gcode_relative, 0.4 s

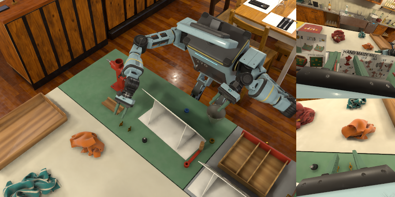R 774 -186 140, 71 12 -70, 22 -97 6, 43. L 504 279 363, 90 -17 -40, -18 -98 1, 49. Base. Camera 1413 632 1501, -48 -43 -76, -67 74 0

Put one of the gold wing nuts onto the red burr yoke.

T1 G91 G1 X-16.1 Y-9.4 Z-77.7 A2.5 B3.6 C-2.7 S43.0
